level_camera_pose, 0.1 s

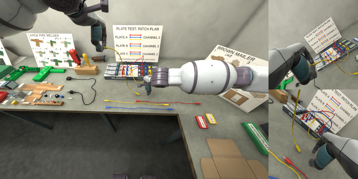R 96 513 406, 5 100 -4, -11 4 99, 14, tips 21 34 153, 23 82 155, 9 54 93. L -153 212 429, -4 100 7, -3 7 -100, 0, tips 24 -44 132, 27 -69 135, 9 -56 79. Base. Camera 1352, 0 78 63, 100 0 0
R524628352505600496489504599014t500500500i500500500m500500500 L462553357496600507497507400000t500500500i500500500m500500500 B500500500

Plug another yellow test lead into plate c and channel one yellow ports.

R515631352509599496500504600014 L461552357496600507497507400000t503489496i502511494
